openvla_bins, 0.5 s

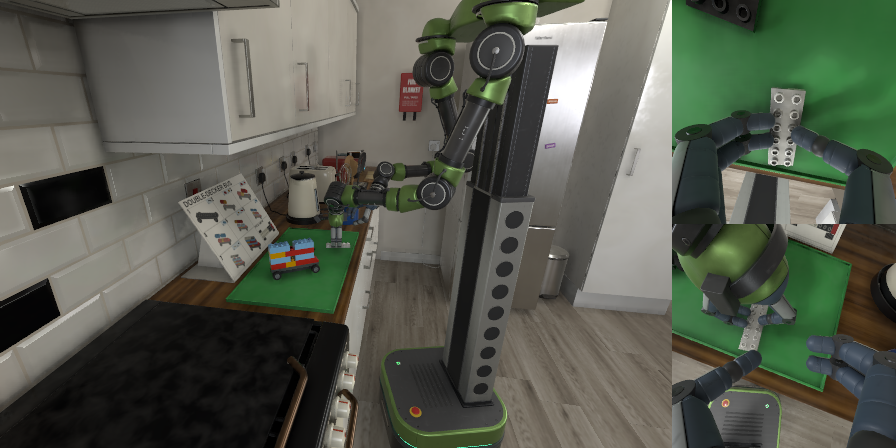R 61 -13 1322, -67 71 23, -24 -50 83, 43, tips 0 -31 130, 12 30 131, -12 29 131. L 1 82 1297, 0 93 36, -1 -36 93, 16, tips 0 16 128, 12 -17 130, -12 -17 131. Base. Camera 1460, 0 -94 -35

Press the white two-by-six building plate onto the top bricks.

126 129 127 128 126 125 88 128 128 128 128 128 128 128 128 128 119 119 113 128 125 126 2 128 122 123 128 134 125 128 134 125 128 128 128
